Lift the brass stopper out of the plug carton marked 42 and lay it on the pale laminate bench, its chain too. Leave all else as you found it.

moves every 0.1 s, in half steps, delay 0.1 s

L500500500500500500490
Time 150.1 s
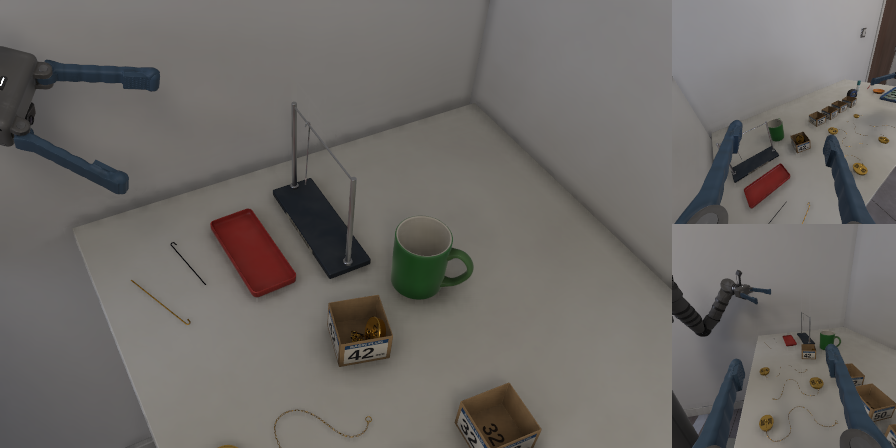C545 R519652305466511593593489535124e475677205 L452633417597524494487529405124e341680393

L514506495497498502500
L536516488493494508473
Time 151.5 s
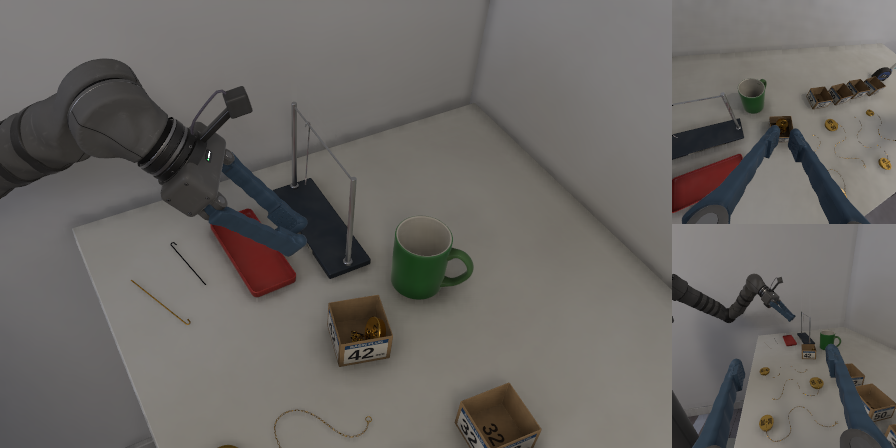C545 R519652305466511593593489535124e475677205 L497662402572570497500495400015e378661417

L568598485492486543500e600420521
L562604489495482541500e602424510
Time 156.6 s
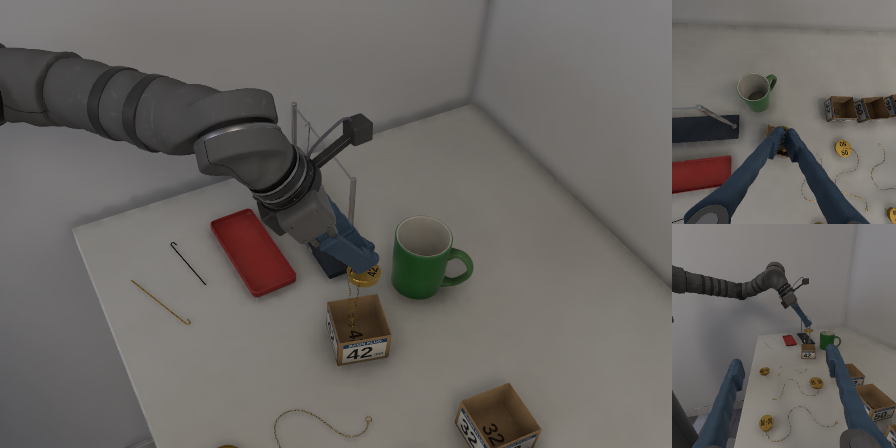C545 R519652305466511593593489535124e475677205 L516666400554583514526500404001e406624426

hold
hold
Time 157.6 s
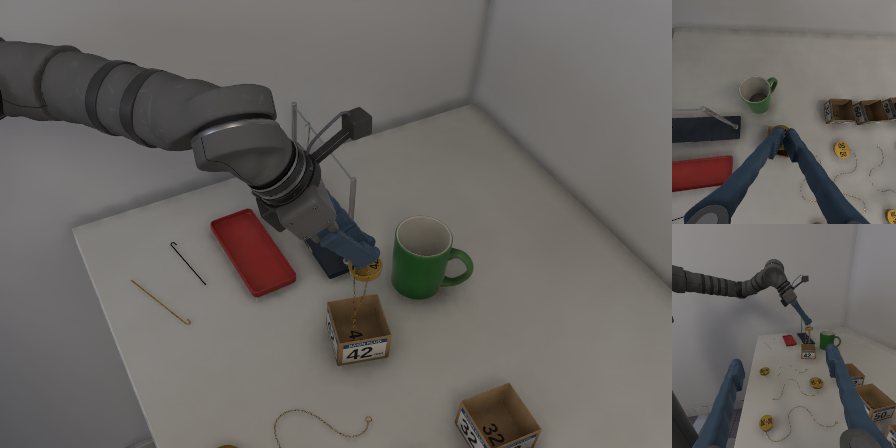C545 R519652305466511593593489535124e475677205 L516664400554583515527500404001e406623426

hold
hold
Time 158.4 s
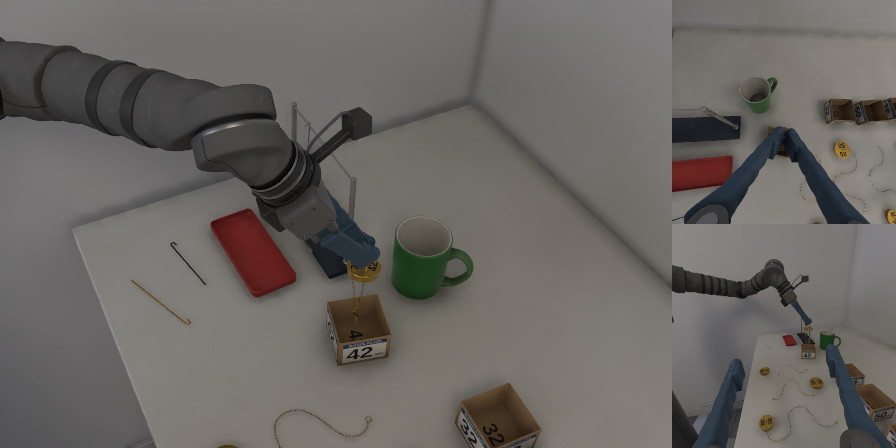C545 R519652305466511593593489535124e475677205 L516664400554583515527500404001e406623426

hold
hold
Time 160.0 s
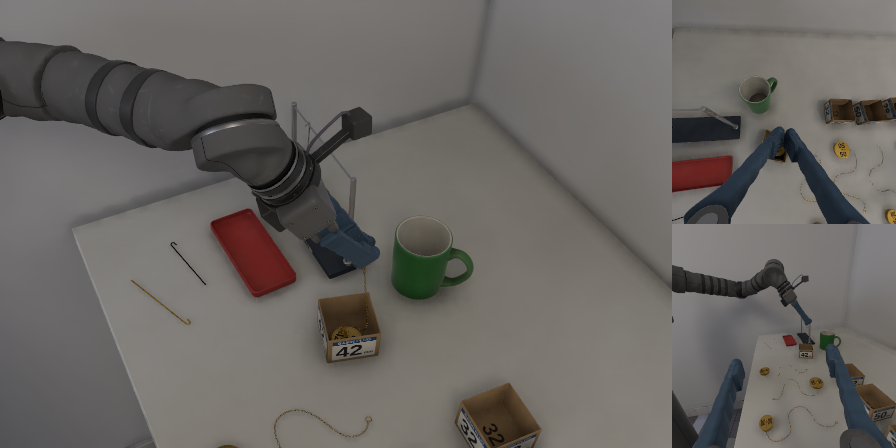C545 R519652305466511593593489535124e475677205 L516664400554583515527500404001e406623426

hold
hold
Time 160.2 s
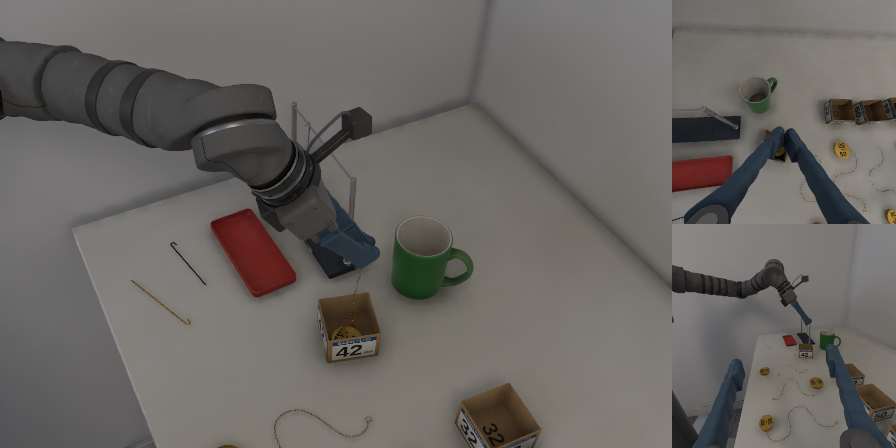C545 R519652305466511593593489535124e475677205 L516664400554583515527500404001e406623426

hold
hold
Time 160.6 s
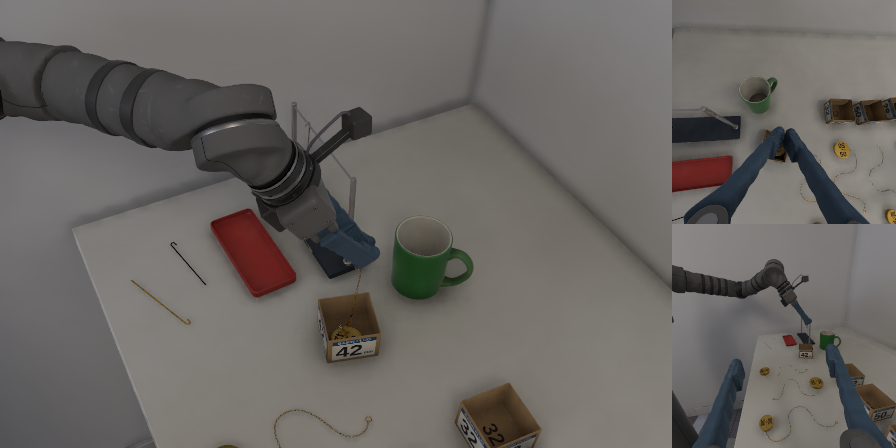C545 R519652305466511593593489535124e475677205 L516664400554583515527500404001e406623426

hold
hold
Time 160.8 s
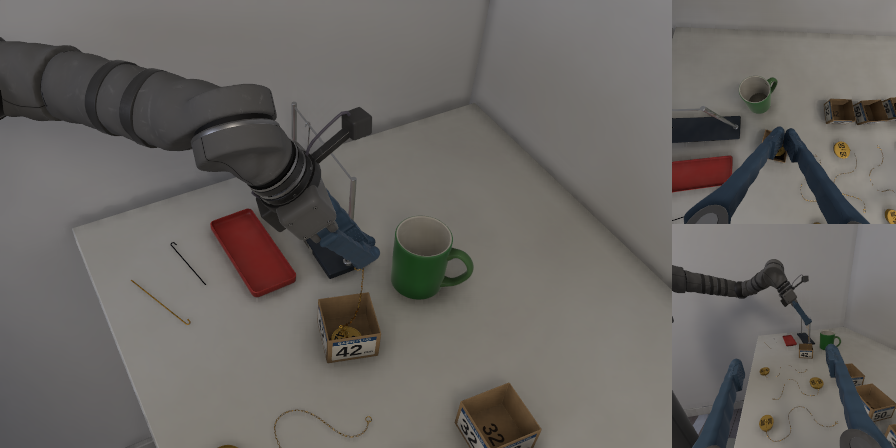C545 R519652305466511593593489535124e475677205 L516664400554583515527500404001e406623426

hold
hold
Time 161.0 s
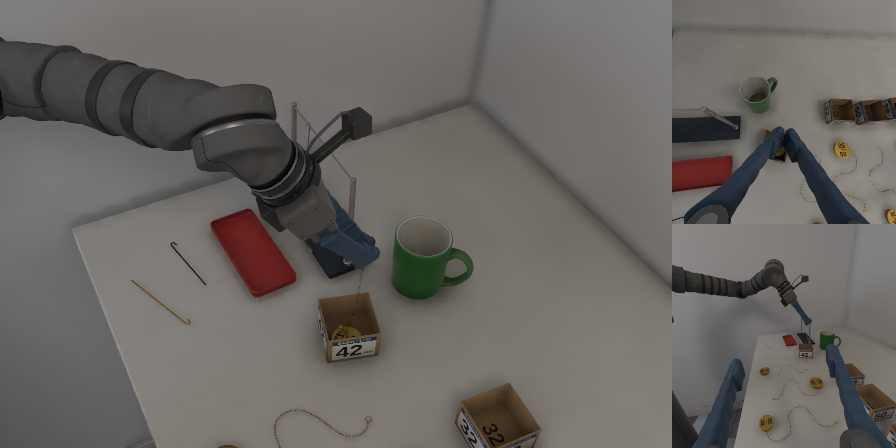C545 R519652305466511593593489535124e475677205 L516664400554583515527500404001e406623426

hold
hold
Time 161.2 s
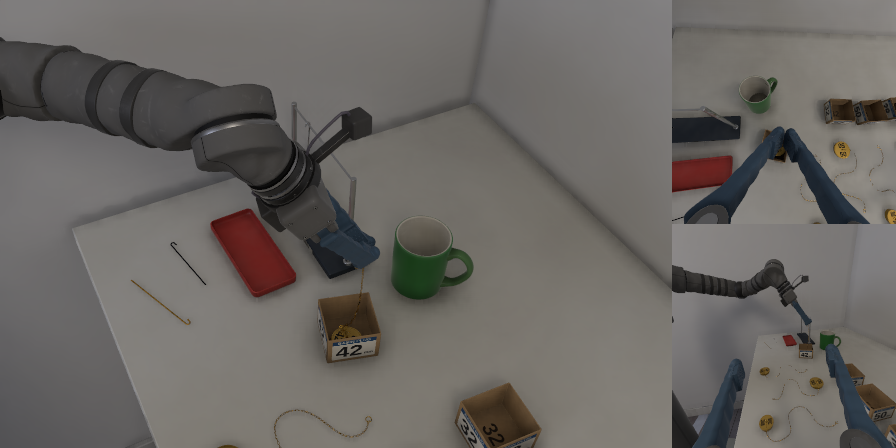C545 R519652305466511593593489535124e475677205 L516664400554583515527500404001e406623426

hold
hold
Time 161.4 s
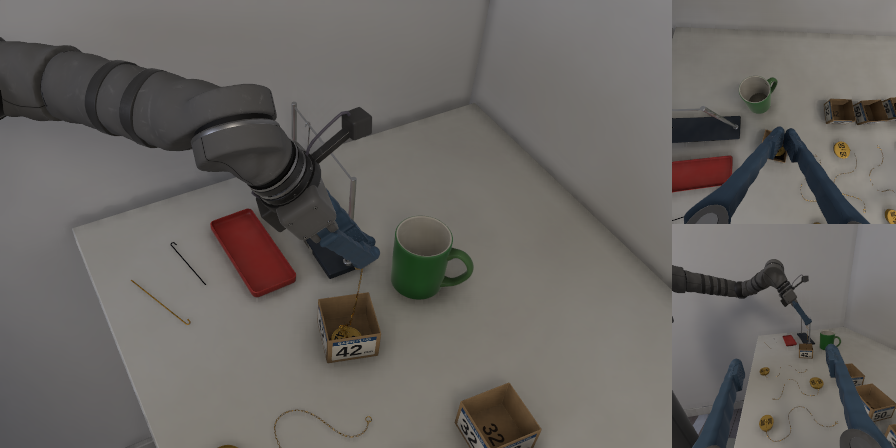C545 R519652305466511593593489535124e475677205 L516664400554583515527500404001e406623426

hold
hold
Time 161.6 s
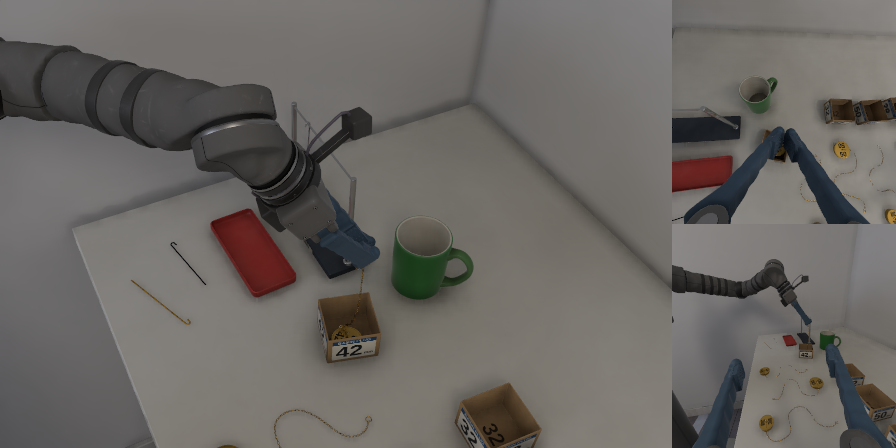C545 R519652305466511593593489535124e475677205 L516664400554583515527500404001e406623426

hold
hold
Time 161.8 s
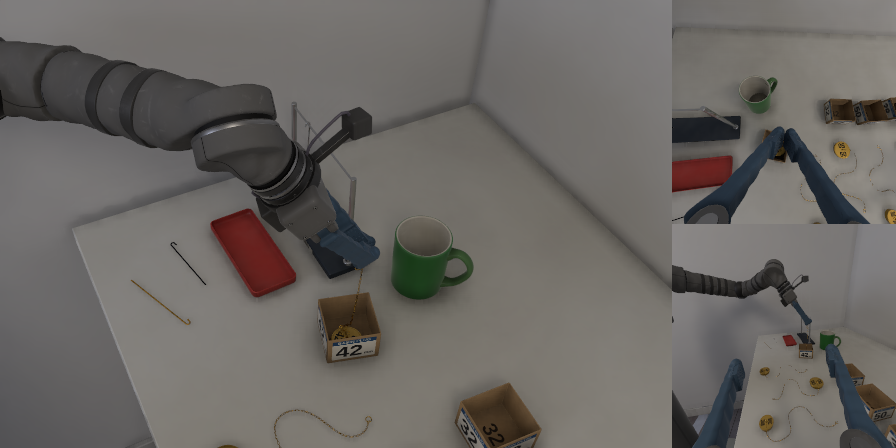C545 R519652305466511593593489535124e475677205 L516664400554583515527500404001e406623426

hold
hold
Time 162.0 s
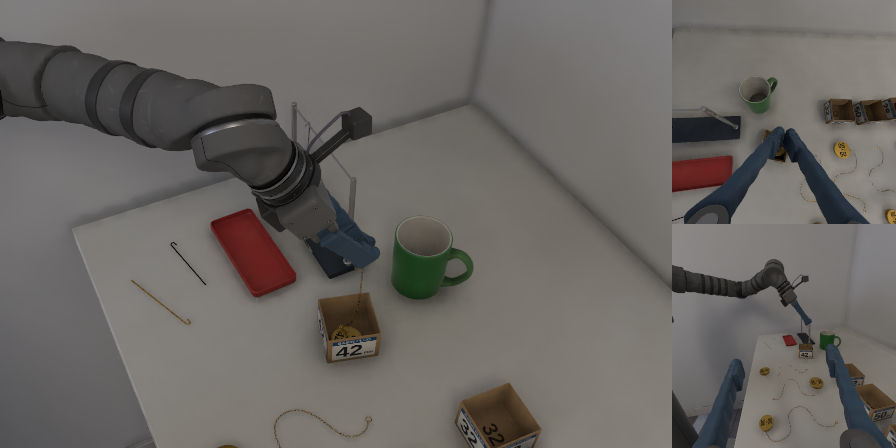C545 R519652305466511593593489535124e475677205 L516664400554583515527500404001e406623426

hold
hold
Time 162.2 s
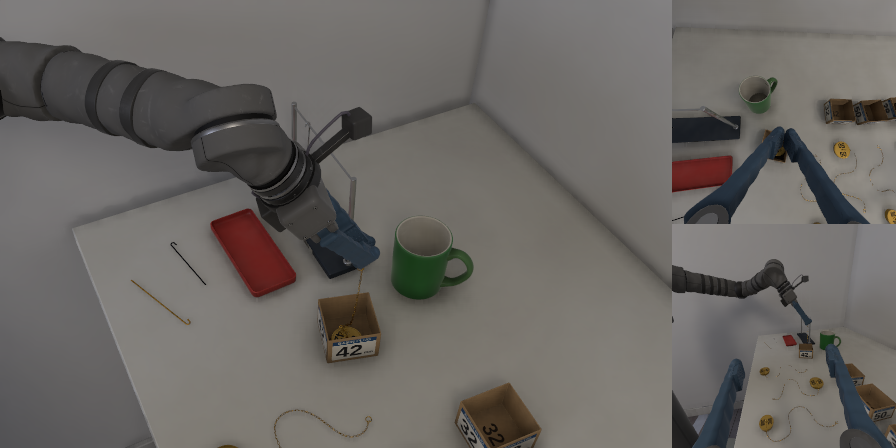C545 R519652305466511593593489535124e475677205 L516664400554583515527500404001e406623426

hold
hold
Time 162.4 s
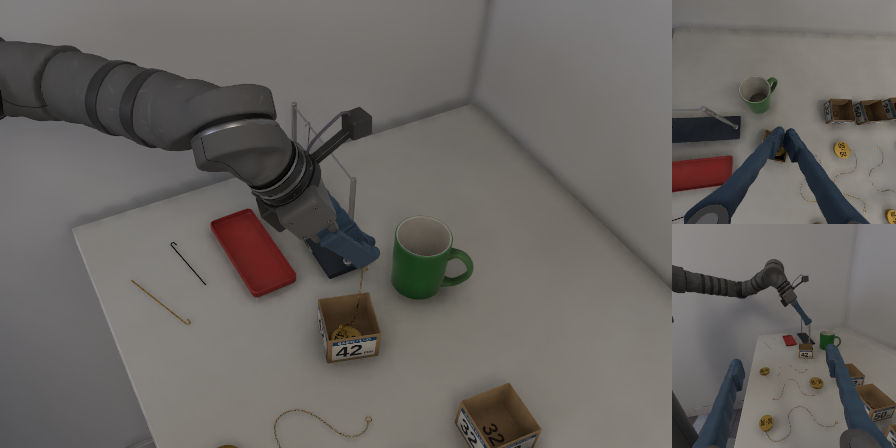C545 R519652305466511593593489535124e475677205 L516664400554583515527500404001e406623426

hold
hold
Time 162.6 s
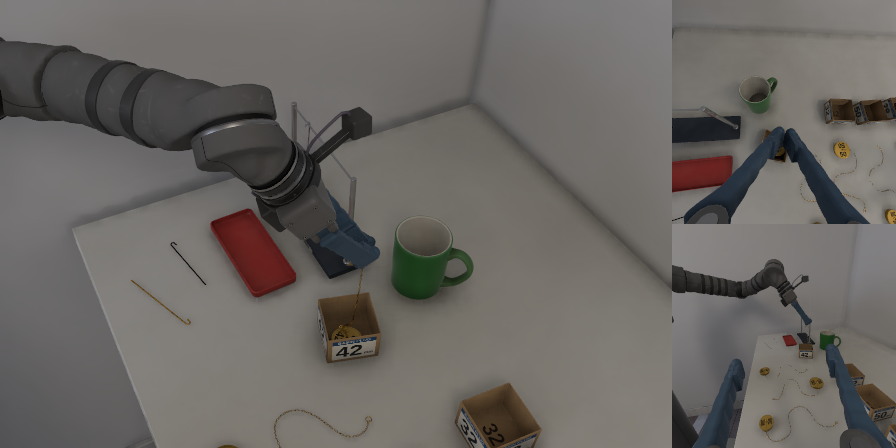C545 R519652305466511593593489535124e475677205 L516664400554583515527500404001e406623426

hold
hold
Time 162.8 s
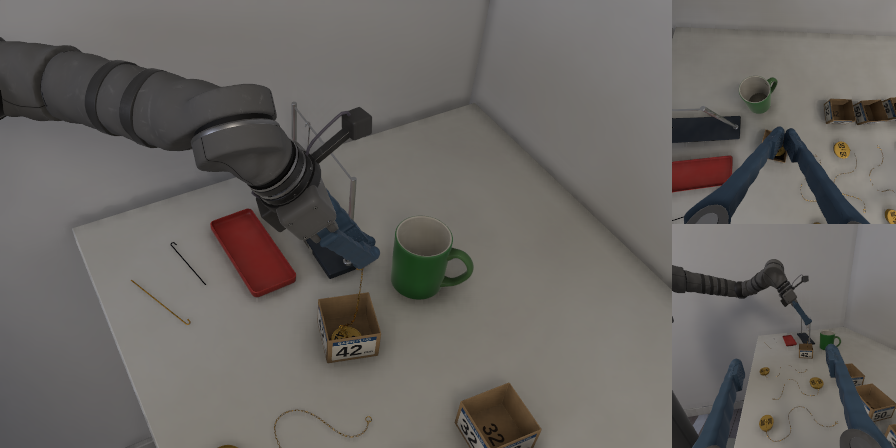C545 R519652305466511593593489535124e475677205 L516664400554583515527500404001e406623426

hold
hold
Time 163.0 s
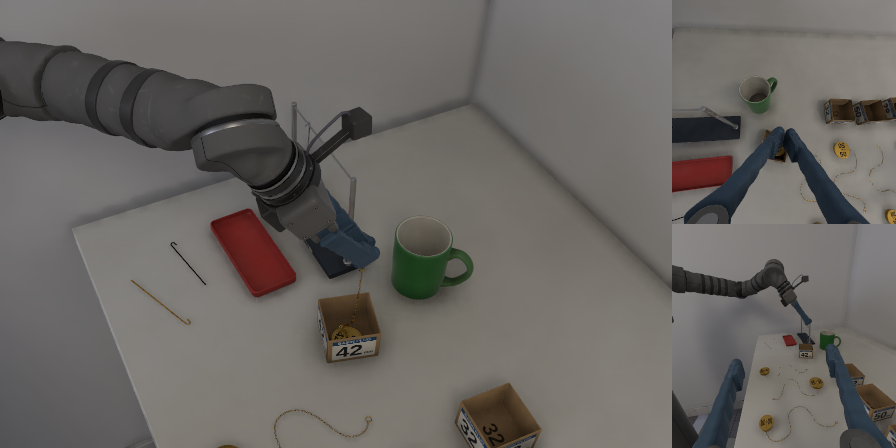C545 R519652305466511593593489535124e475677205 L516664400554583515527500404001e406623426

hold
hold
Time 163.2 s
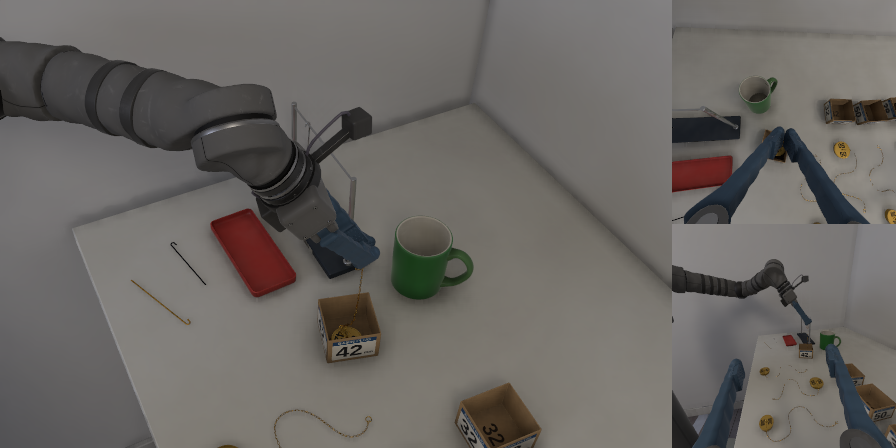C545 R519652305466511593593489535124e475677205 L516664400554583515527500404001e406623426

hold
hold
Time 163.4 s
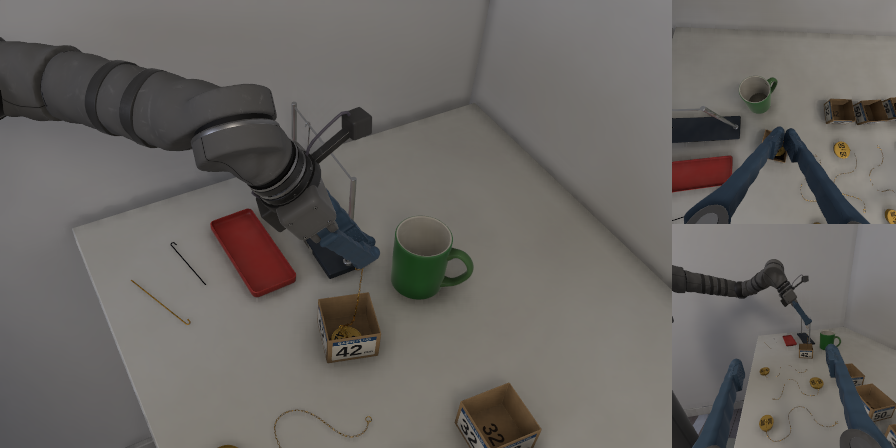C545 R519652305466511593593489535124e475677205 L516664400554583515527500404001e406623426

hold
hold
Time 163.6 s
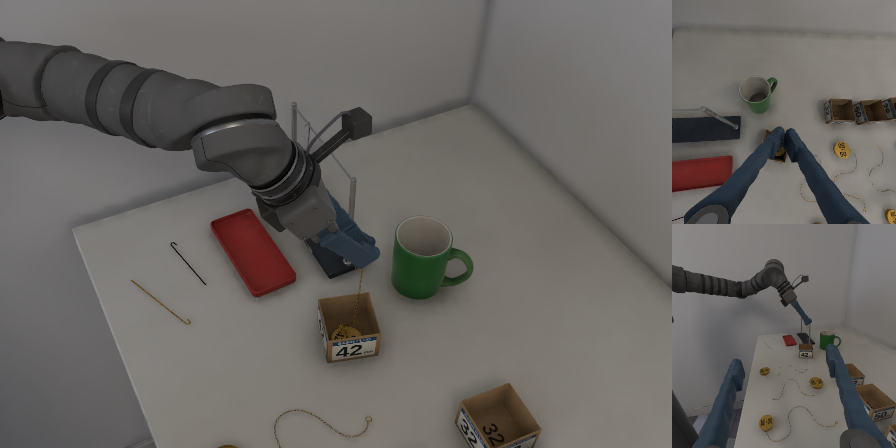C545 R519652305466511593593489535124e475677205 L516664400554583515527500404001e406623426

hold
hold
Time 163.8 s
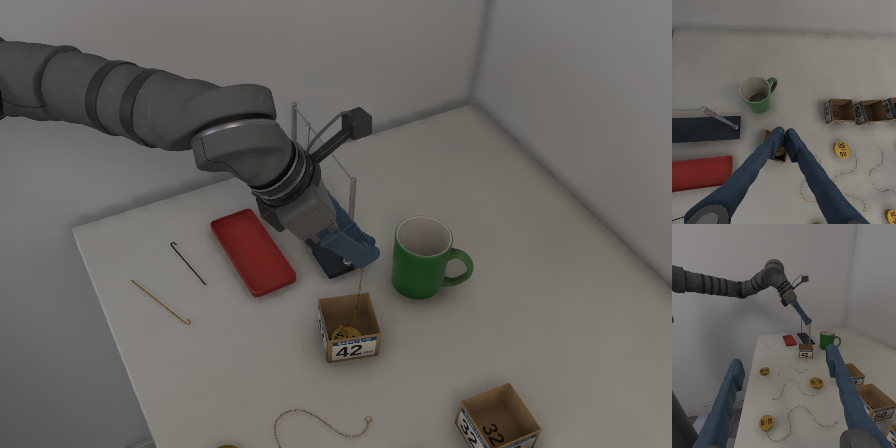C545 R519652305466511593593489535124e475677205 L516664400554583515527500404001e406623426

hold
hold
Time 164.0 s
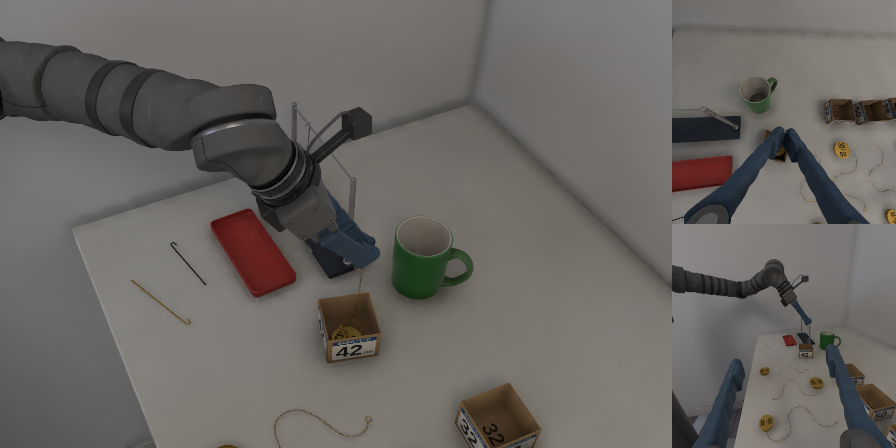C545 R519652305466511593593489535124e475677205 L516664400554583515527500404001e406623426

hold
hold
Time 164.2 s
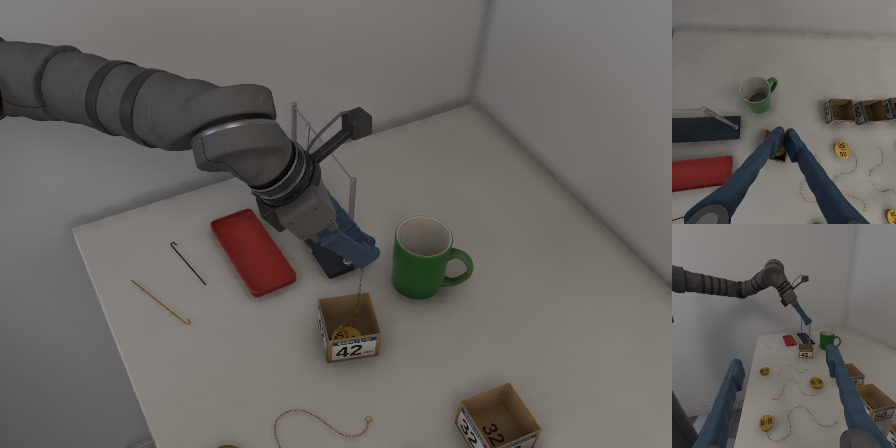C545 R519652305466511593593489535124e475677205 L516664400554583515527500404001e406623426

hold
hold
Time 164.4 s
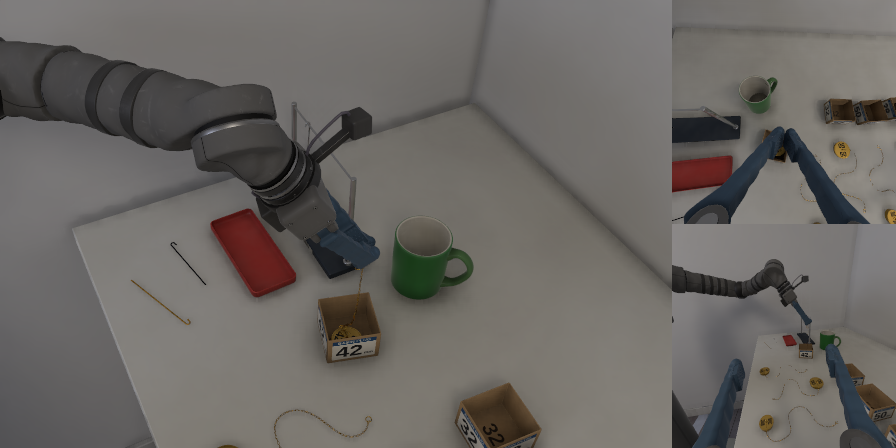C545 R519652305466511593593489535124e475677205 L516664400554583515527500404001e406623426

L494476499
L489452498
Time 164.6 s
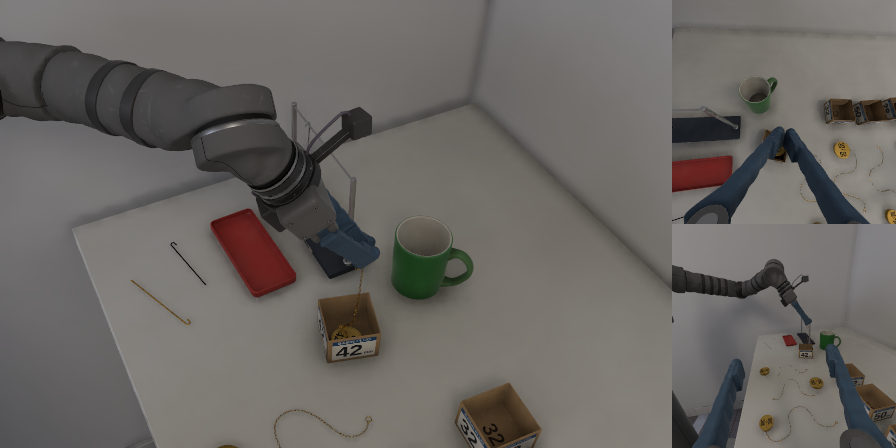C545 R519652305466511593593489535124e475677205 L516664400554583515527500404001e406623426

L484424499
L483408500
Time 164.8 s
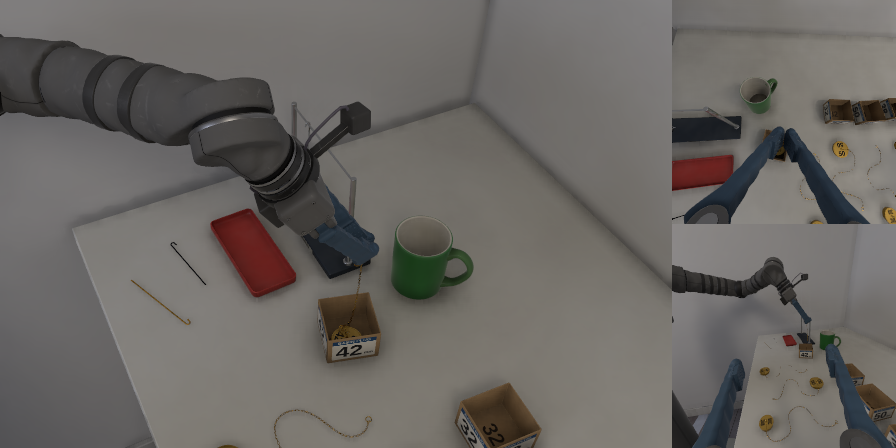C545 R519652305466511593593489535124e475677205 L515660400554583515527500404001e406619427

L484400499
L489396498
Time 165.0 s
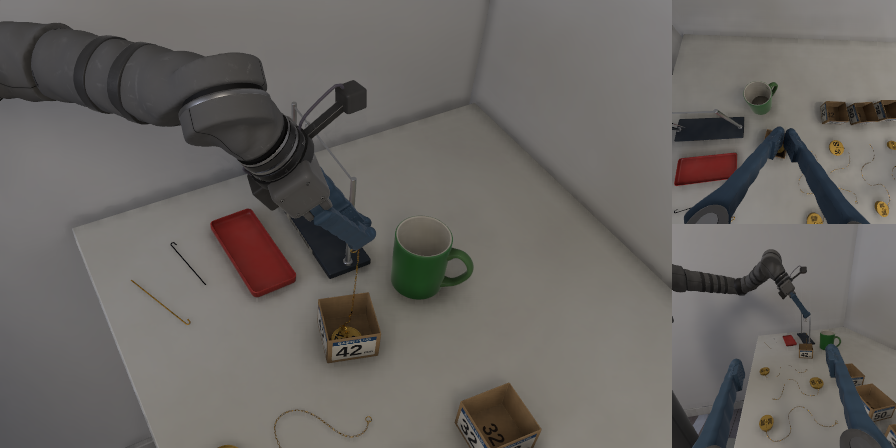C545 R519652305466511593593489535124e475677205 L513652400554583515527500404001e405614428

L494396499
L499394498
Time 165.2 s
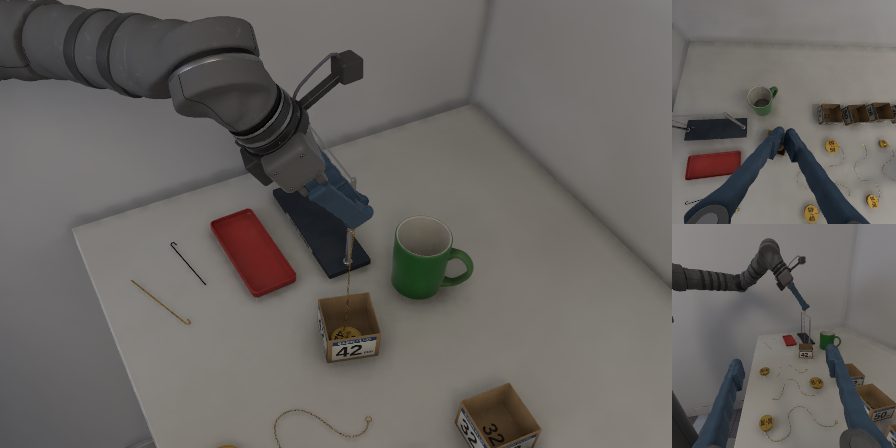C545 R519652305466511593593489535124e475677205 L512643400554583515527500404001e406609428

L500394500
L500398500
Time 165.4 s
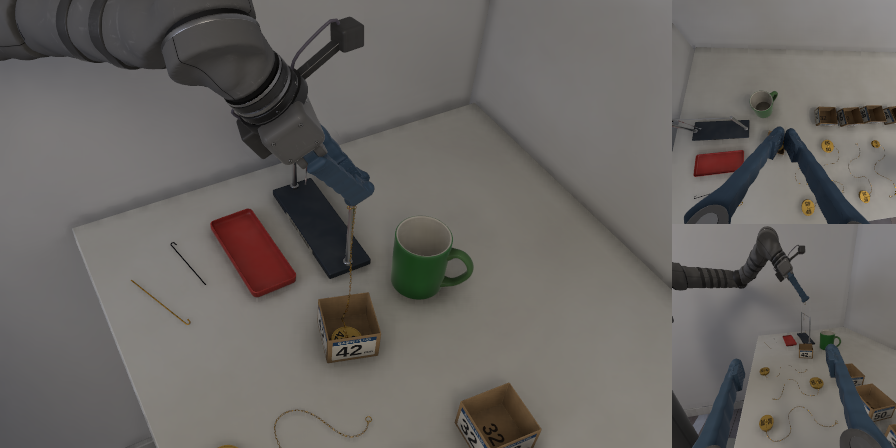C545 R519652305466511593593489535124e475677205 L512634400554583515527500404001e407603428

L500408500
L500422500
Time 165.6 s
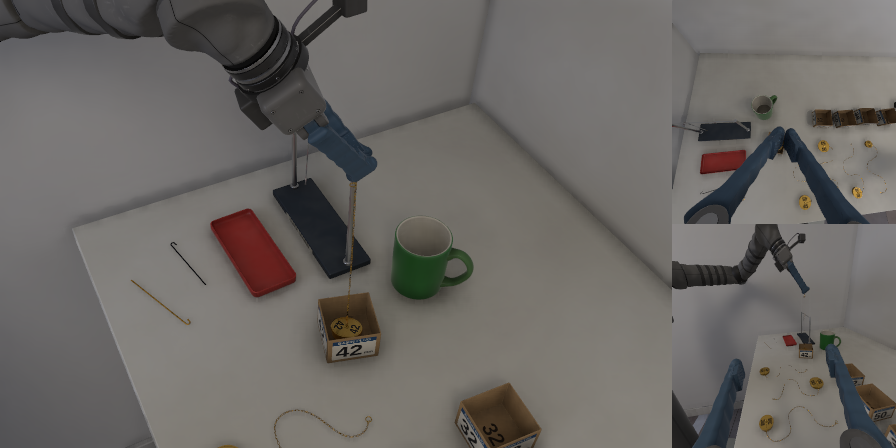C545 R519652305466511593593489535124e475677205 L512628400554583515527500404001e407600428

L500450500
L500474500
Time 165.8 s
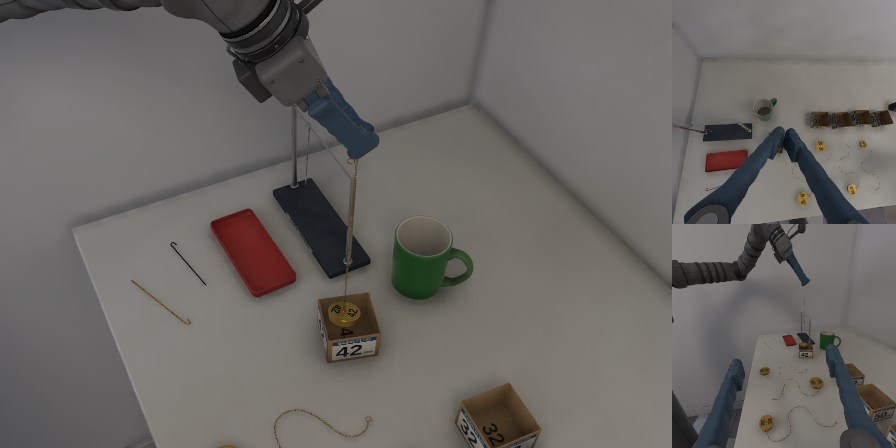C545 R519652305466511593593489535124e475677205 L512619400554583515527500404001e408594427

hold
hold
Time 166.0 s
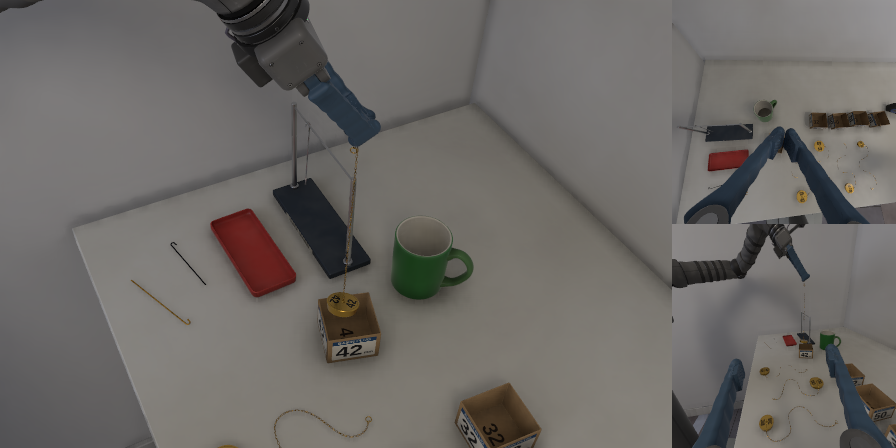C545 R519652305466511593593489535124e475677205 L512617400554583515527500404001e408594426

hold
hold
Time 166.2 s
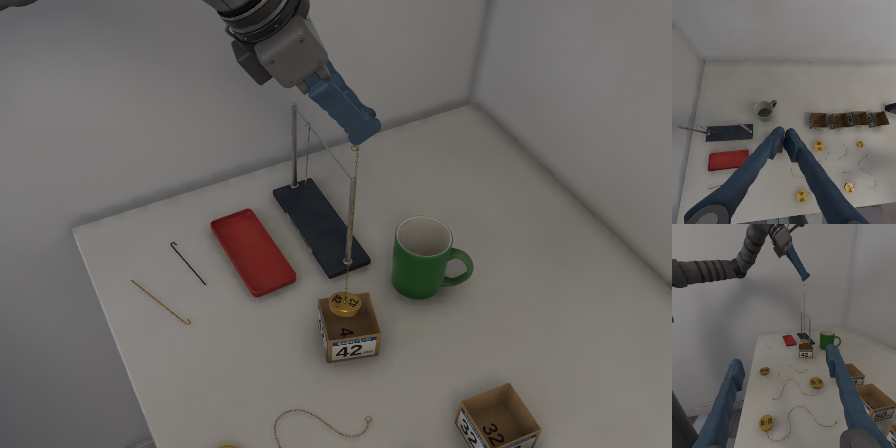C545 R519652305466511593593489535124e475677205 L512617400554583515527500404001e408594426

hold
hold
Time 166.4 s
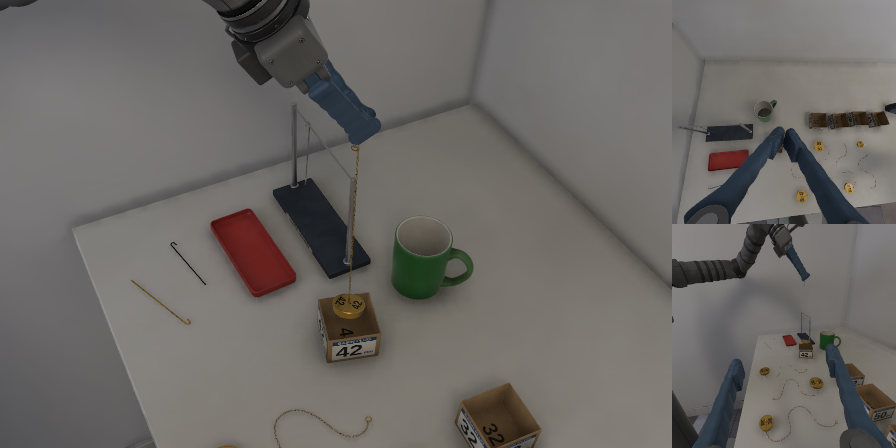C545 R519652305466511593593489535124e475677205 L512617400554583515527500404001e408594426

hold
hold
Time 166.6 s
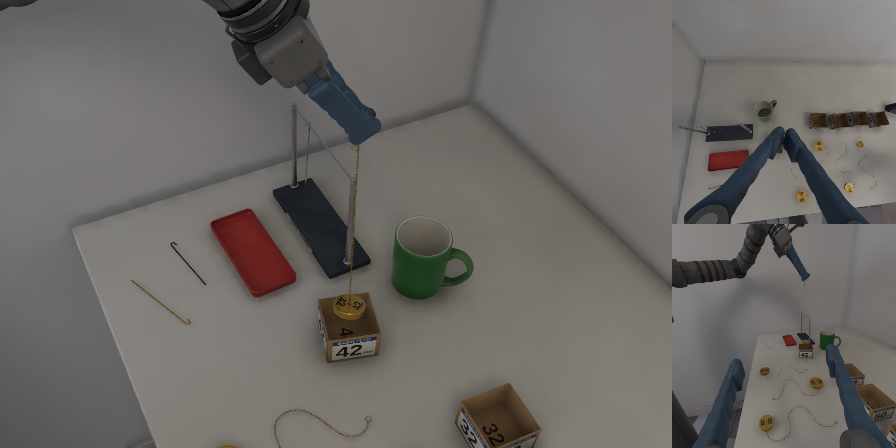C545 R519652305466511593593489535124e475677205 L512617400554583515527500404001e408594426

hold
hold
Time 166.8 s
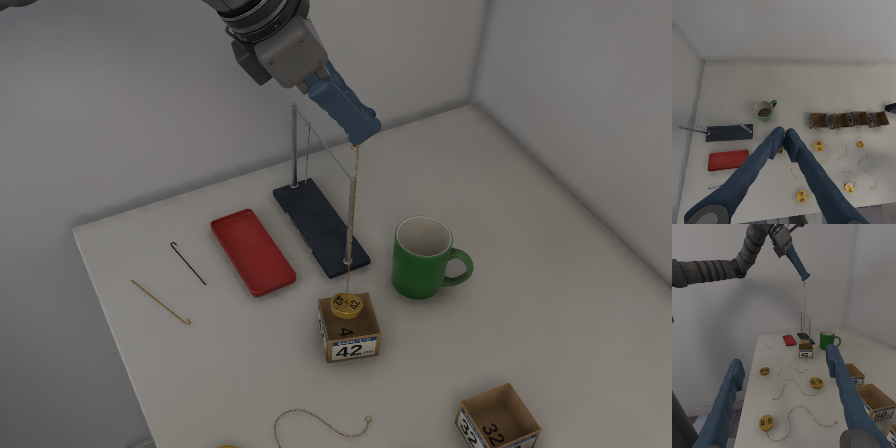C545 R519652305466511593593489535124e475677205 L512617400554583515527500404001e408594426

hold
hold
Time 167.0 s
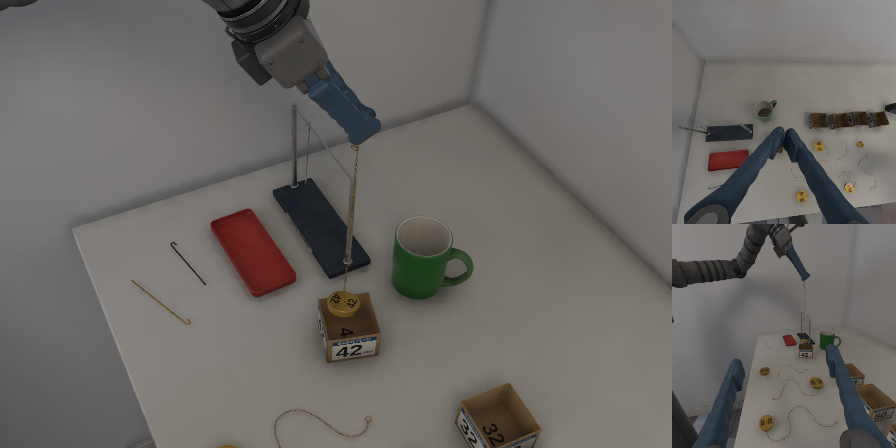C545 R519652305466511593593489535124e475677205 L512617400554583515527500404001e408594426

hold
hold
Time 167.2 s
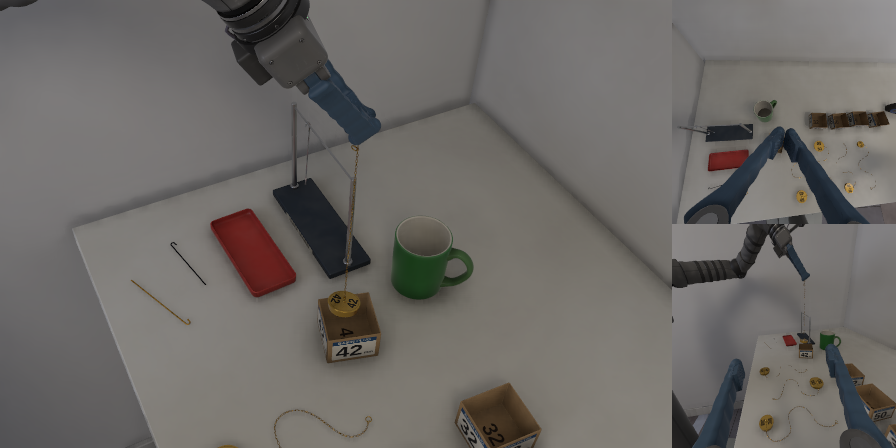C545 R519652305466511593593489535124e475677205 L512617400554583515527500404001e408594426

hold
hold
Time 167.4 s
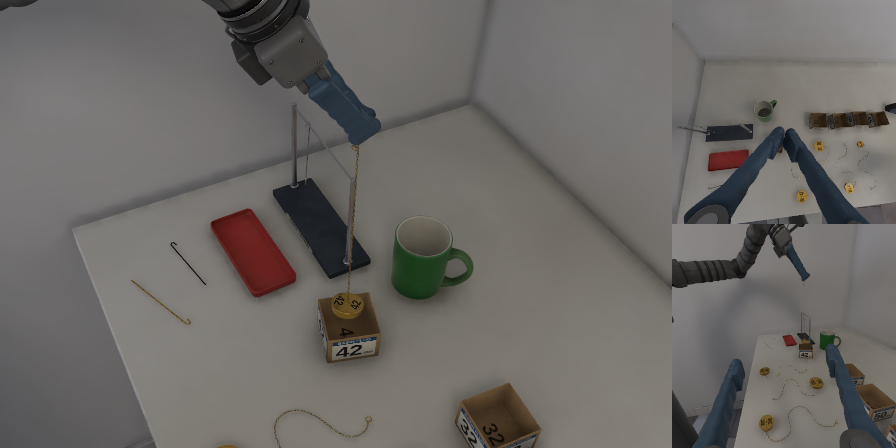C545 R519652305466511593593489535124e475677205 L512617400554583515527500404001e408594426

hold
hold
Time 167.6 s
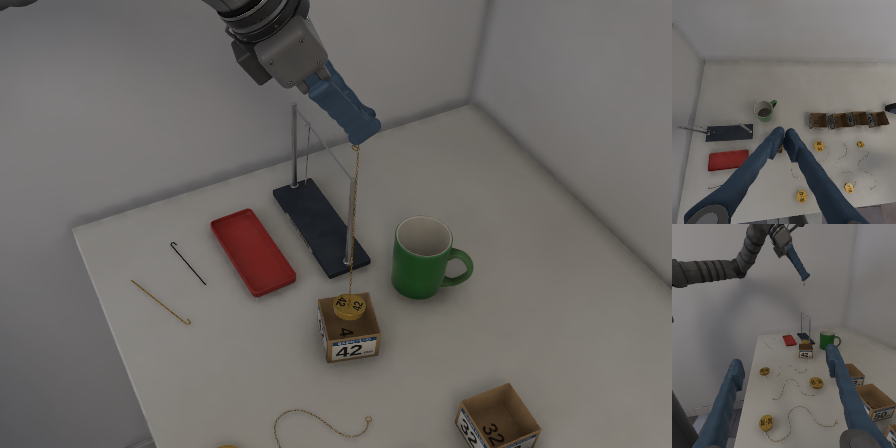C545 R519652305466511593593489535124e475677205 L512617400554583515527500404001e408594426

hold
hold
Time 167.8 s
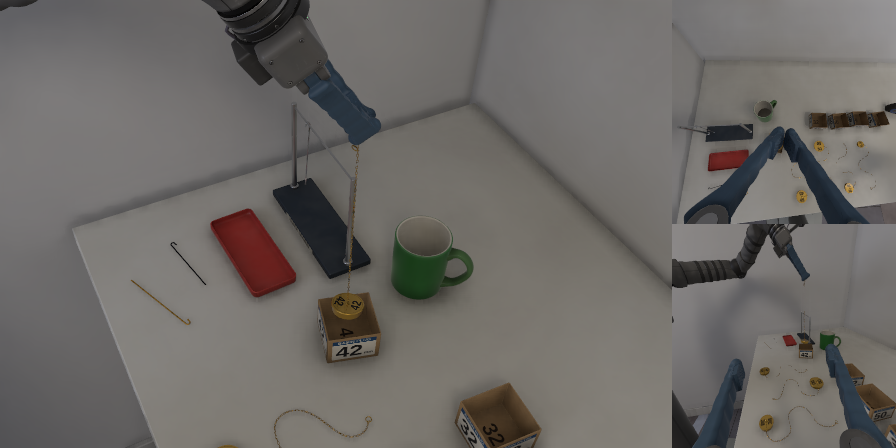C545 R519652305466511593593489535124e475677205 L512617400554583515527500404001e408594426

hold
hold
